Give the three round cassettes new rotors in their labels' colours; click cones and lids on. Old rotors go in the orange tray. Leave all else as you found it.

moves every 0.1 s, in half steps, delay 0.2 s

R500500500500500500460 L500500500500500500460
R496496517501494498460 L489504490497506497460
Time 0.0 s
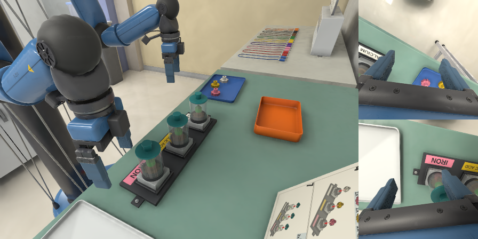C535 R464574314500600500518500598094e396539349 L491574424500600500518500598094e420538454

R492492541500482494460 L473512476494514493460
R489490563502474491460 L458520463493522489500
R486488576501468489467 L450522455491528488460
R485486580501466489500 L447524451490530486460
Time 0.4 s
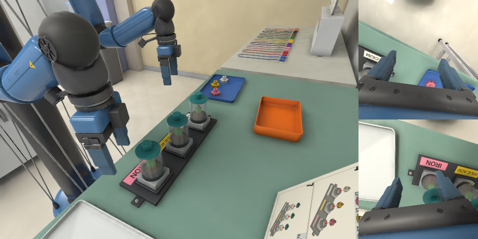C535 R463572322504600501506499600057e391540352 L486577419505600497527502596074e414539456

R485486582503466489500 L449526451490528486460
R487488581503466489500 L449526451490528486460
R487488581503466489500 L449526451488530486469
R485488582503466489500 L449524451488530486500
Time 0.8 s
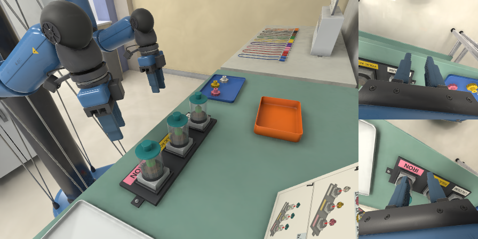C535 R459569343513599505476499597038e381541357 L472583407515598486551504586009e402541461

R485488582505466488500 L446524449491530488500
R486488576505468488500 L446524449491530488500
R488488567504472491500 L446524449488530486500
R493492545502482493500 L446524449488528486500
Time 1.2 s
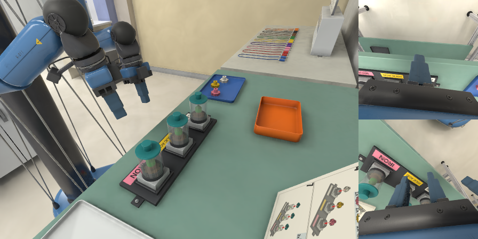C535 R456567358519598510455499589038e372541359 L462588397519595477568504573000e395541467

R499498519501492498500 L446526449488528486500
L452524454491528488500
L457520459491524490500
L470514472494516493500
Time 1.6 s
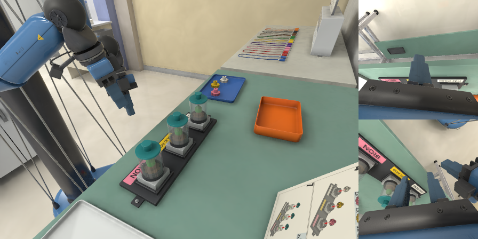C535 R455566365520597513447500585038e370541358 L450593386523591465583501556000e392540473

L487506489
L498500499498502500500
hold
hold
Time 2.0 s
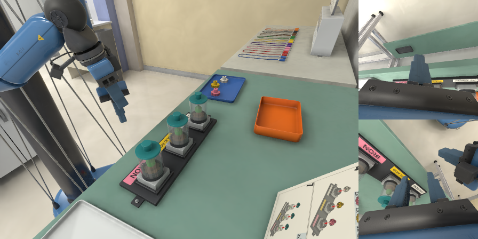C535 R455566364520597513447500585038e370541358 L446595382523589461587500550000e392540474

R500494500 L502494500
R500480500e498482500 L502480500e501482498
R500468500e496464501 L500466500e500464500
R498466500e496460501 L500464498e500460500
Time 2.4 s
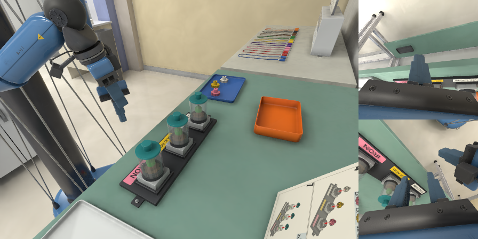C535 R455564364520597513447500585038e370539358 L446593382523589461587500550000e392539474

R498474500e498472500 L498476500e500472500
hold
hold
hold
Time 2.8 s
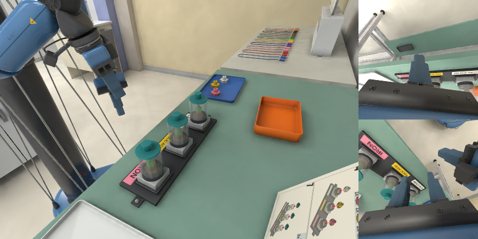C535 R455558364520597513447500585038e370533358 L446588382523589460587500550000e392533474

hold
L500498500
hold
B504499497
B511497492
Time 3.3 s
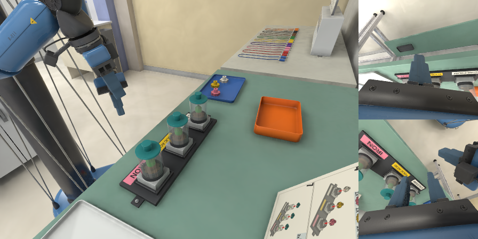C535 R455558364520597513447500585038e370533358 L446588382523589461587500550000e392533474

B518495487
B524493482
B530492478
B534491475
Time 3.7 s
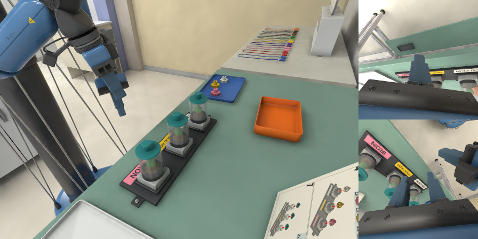C535 R458558360521597512450500586038e375533355 L450587378522589460588500547000e401533470

B535490473
B536489473
B537489473
B535490473
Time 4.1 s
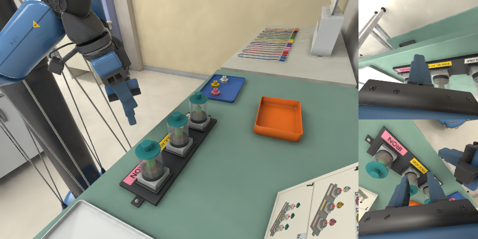C535 R469558345522597511457500590038e384533347 L462588364518589458592500540000e420533459

B532491476
B528492479
B522494483
B516496488
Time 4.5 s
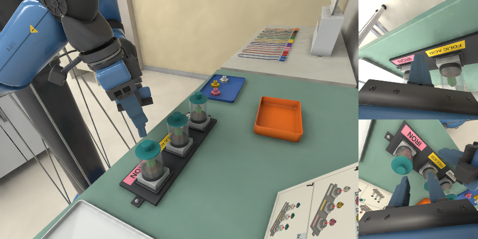C535 R477559330522597509464500593038e393533339 L472588349515589457595500533000e437533449

B509498493
hold
hold
hold
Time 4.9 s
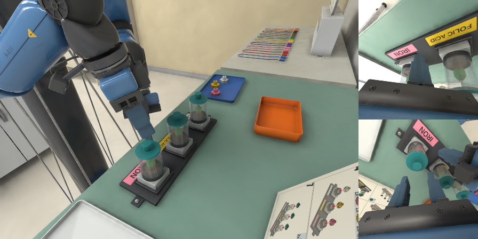C535 R480559324523597508467500594038e395533337 L475588343513589457596500530000e442533445

hold
hold
R503518496
R501536497
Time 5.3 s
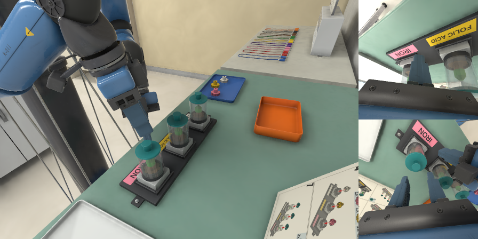C535 R479558325523597508467500594038e395533337 L474587344514589456596500530000e442533445

R497542499
R497542499
R497542499
R500536500500502500500
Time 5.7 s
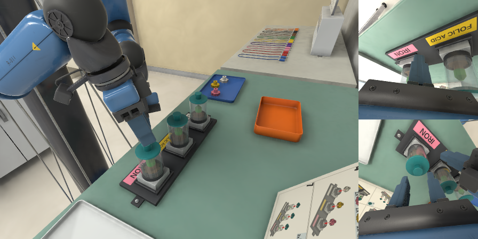C535 R480567324523597508467500594038e392533338 L475588344513589457596500530000e442533445

R502522499
hold
hold
R500500500500500500462
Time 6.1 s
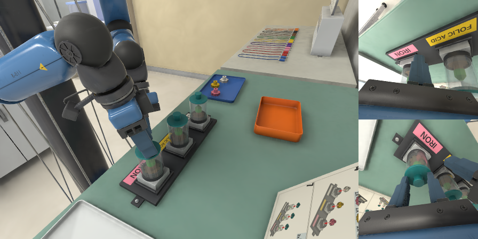C535 R480572324523597508467500595038e391533338 L475588344513589457596500530000e442533445

hold
hold
hold
hold
hold
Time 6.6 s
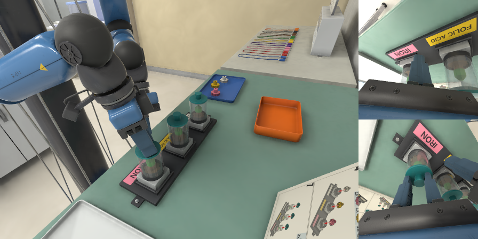C535 R480572324523597508467500595021e391533338 L475588344513589457596500530000e442533445

R500496500
R500488500
R500474500
R500462500
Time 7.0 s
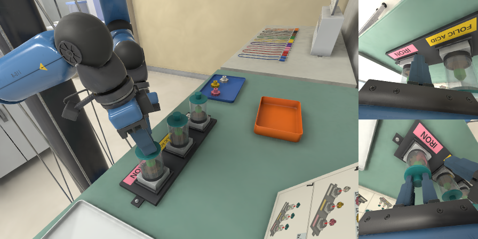C535 R480571324523597508467500595020e391533338 L475588344513589457596500530000e442533445

R500456500
R500454500
R500466500
R500486500
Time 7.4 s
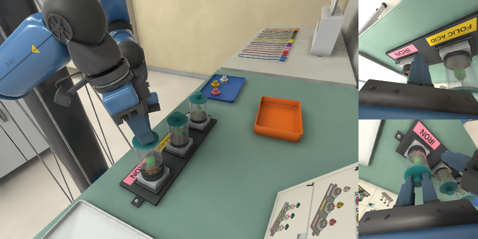C535 R480561324523597508468500595020e394533337 L475588344513589457596500530000e442533445

hold
hold
R524488486
R548482471
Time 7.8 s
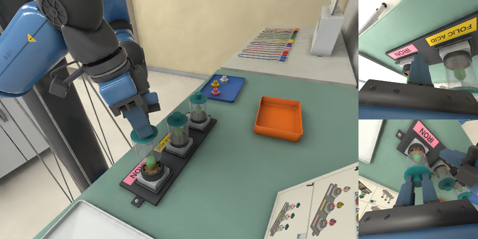C535 R480560324523597508467500595020e395533337 L475588344513589457596500530000e442533445

R559512466
R563548464
R557572467
R547582472
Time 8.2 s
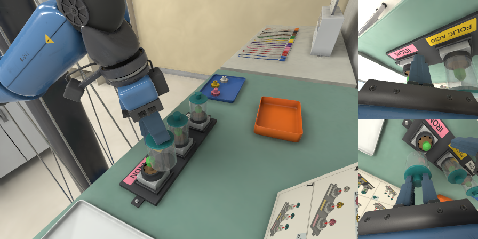C535 R492564317522597508467499594020e407534334 L475588344513589457596500530000e442533445

R528578484
R511566495
R502544499
R498524501499500498516
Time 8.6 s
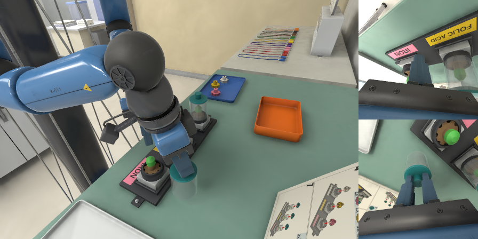C535 R499582313522597508467499595020e411533332 L475588344513589457596500530000e442533445

R498510501
hold
hold
R498496501
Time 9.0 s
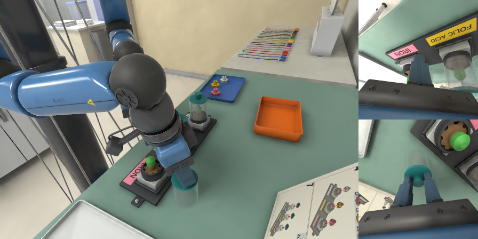C535 R499584313523597508467500595036e410533333 L475588344513589457596500530000e442533445

R493472504501500502500
R482452509498500505500
R450464530493500517500
R419490547489500528500
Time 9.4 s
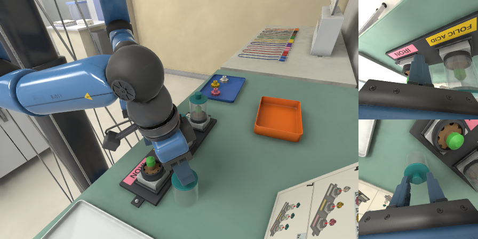C535 R497578313521597508467500595036e409533333 L475588344513589457596500530000e442533445

R416500547490500530500
R431502537494500523500
R461502520496500513500
R487502506
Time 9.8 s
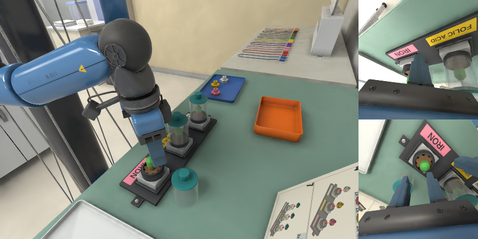C535 R481577323503600501468500595036e402534335 L475588344513589456596500530000e442533445

hold
hold
L503506479487500496500
L504512460476500492500
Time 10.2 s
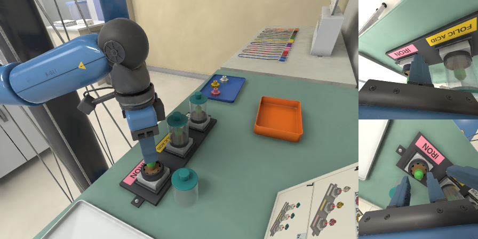C535 R479577324500600500468501595036e401534335 L475588344513589457596500530000e442533445

L504518460476500492500
R500502500 L504520464481500494500
R500516500 L503518479490500498500
R500530500 L501516493496500500500
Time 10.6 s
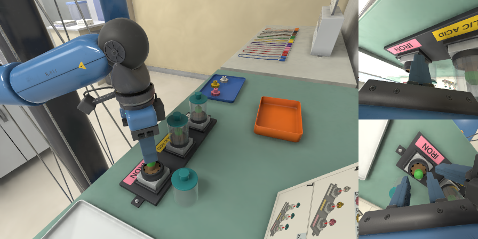C535 R479577324500600500468500595036e401534335 L476591335518580443595500530000e442533444

R500534500 L502514499
R500532500 L499514503
R500520500 L499516503
hold
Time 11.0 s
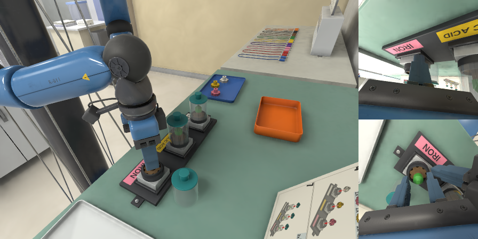C535 R479584324500600500467500595036e400533335 L476593334518578440595500530000e442533444

hold
R503500496503500501464
hold
R502498499500500500500
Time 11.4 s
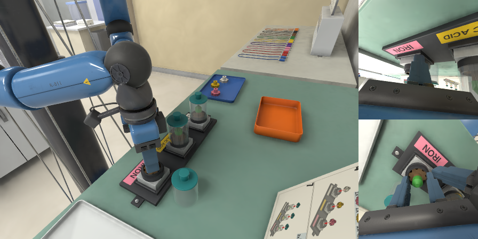C535 R479585324500600500467500595036e400533335 L476593334519578440595500530000e442533444

hold
hold
hold
hold
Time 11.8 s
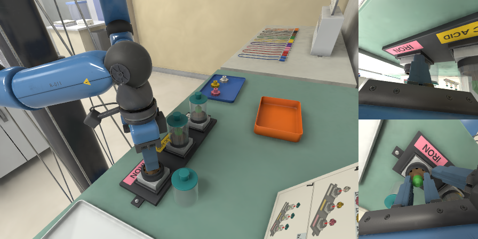C535 R479585324500600500467500595020e400533335 L476593334519578440595500530000e442533444

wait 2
R500496500
R500492500
R502488499
R502488499
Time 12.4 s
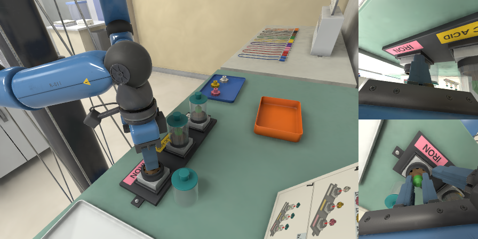C535 R479584324500600500468500595020e400533335 L476593334518578440595500530000e442533444

R500486500
R501486497
R501492497
hold
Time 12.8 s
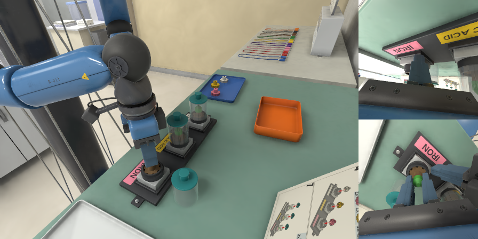C535 R479581324500600500467500595020e401534335 L476593334518578440595500530000e442533444

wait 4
R503502496
hold
hold
R502500499
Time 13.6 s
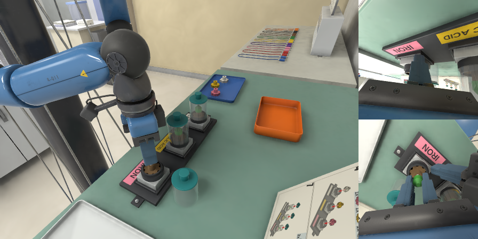C535 R479581324500600500467500595020e401534335 L476593334518578440595500530000e442533444

hold
R496494488 L500502504511500504500
R486482471 L498486510523500506500
R470478450 L498464505530500510500
R456486426 L497454504534500510500
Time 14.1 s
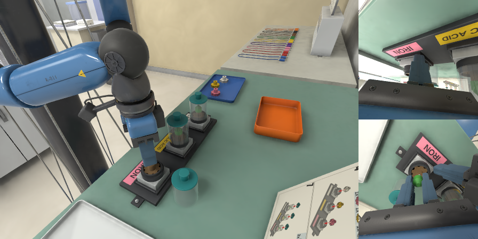C535 R478579321500600500467500595020e400534335 L476592335517583447596500530000e443533442

R447496412 L500456496537500511500
R446498411 L504464480535500512500
R452498417 L509474469535500512534
R459498431 L512482461537500511500
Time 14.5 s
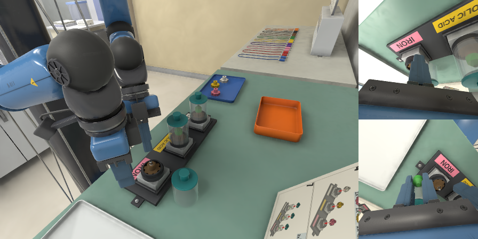C535 R467577303501600501467499595020e397533338 L476583334509595469595500530000e447533428

R472498453 L512484461535500512500
R489500479 L511484463532500511500
L507488474523500506500
R498500501 L501492488
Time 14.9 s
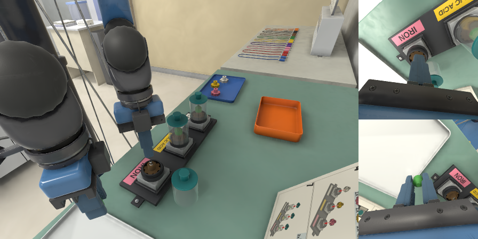C535 R461576292500600501468499595020e398533339 L479580325501600495595500530000e454528404

L498498501503500501500
R499498503 L499500503
hold
hold
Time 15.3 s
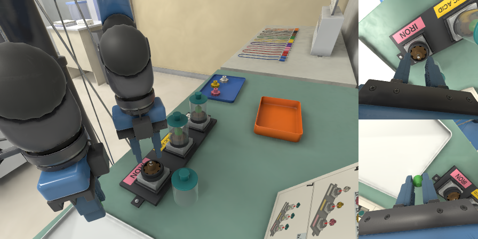C535 R461576292500600500467500595020e398533339 L479579324500600501595500530034e456526400

hold
L501516497
L502532499
L502538499
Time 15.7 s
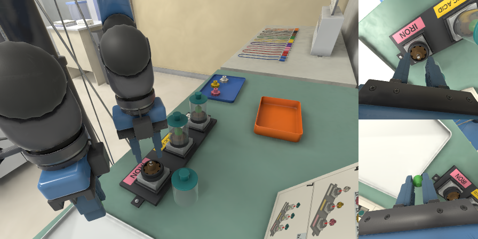C535 R461576292500600500467500595020e398533339 L479581324500600501595500530034e456526400

L502534499
L501520497
hold
hold
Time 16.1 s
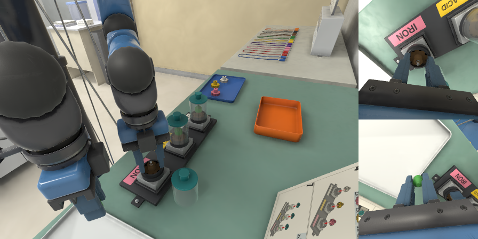C535 R461576292500600500467500595020e398533339 L479587323500600501595500530034e456526399

L499500503500500500466
L499500503
hold
hold
hold
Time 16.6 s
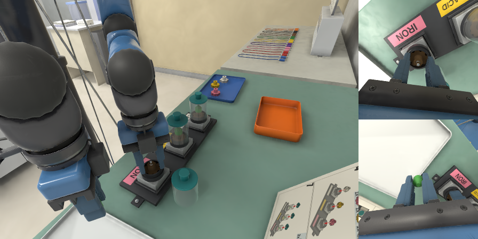C535 R461576292500600500467500595020e398533339 L479588324500600500595500530034e456526400

hold
hold
hold
L500498500
L500486500
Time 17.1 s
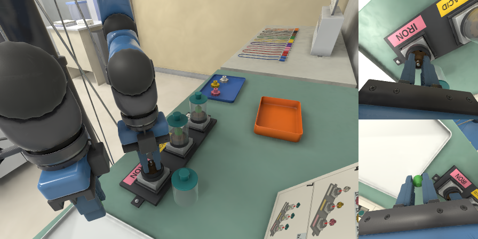C535 R461576292500600500467500595020e398533339 L479588323500600500595500530017e456526400

L500470500
L501448502
L509436504
L541452520
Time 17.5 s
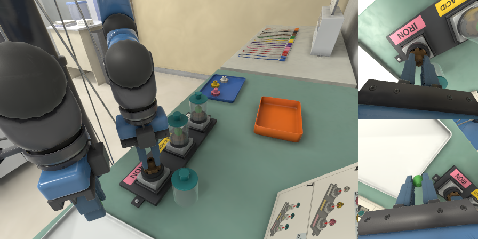C535 R461576292500600500467500595020e398533339 L479581324500600500595500530017e456526400

L575476538
L590492546
L595498547
L595500546
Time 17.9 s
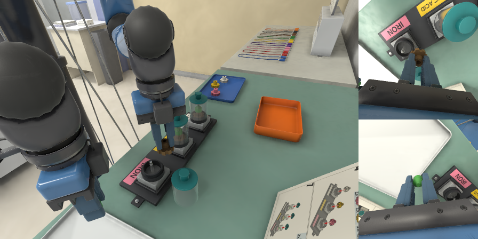C535 R461576292500600500467500595020e398533339 L496574332499600500595501530017e460526402

L593500547
L592500546
L592498546
L591500548
